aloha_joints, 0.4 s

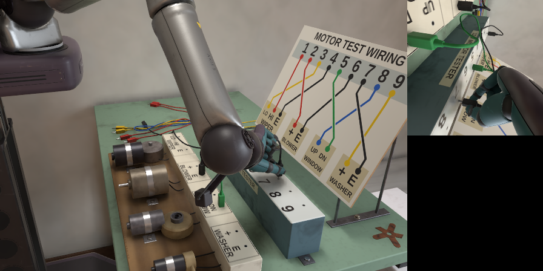R joints 48 77 -23 65 -96 -90 -29, 502 -380 116, 82 0 -57, 2 100 3, 0, tips 15 38 124, 16 59 127, 7 45 63, -11 43 56, -22 42 51. Torso joints 799. Base. Camera 148 -930 489, 30 85 -43, 94 -33 0
[0.841, 1.344, -0.398, 1.129, -1.677, -1.578, -0.502, 0.00, 0.015, 0.038, 0.124, 0.016, 0.059, 0.127, 0.007, 0.045, 0.063, -0.011, 0.043, 0.056, -0.022, 0.042, 0.051, 0.799, 0.000, 0.000, 0.000]

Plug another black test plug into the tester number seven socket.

[0.842, 1.355, -0.397, 1.121, -1.676, -1.574, -0.503, 0.00, 0.020, 0.064, 0.113, 0.021, 0.031, 0.114, 0.006, 0.045, 0.063, -0.011, 0.043, 0.056, -0.021, 0.042, 0.051, 0.799, 0.000, 0.000, 0.000]
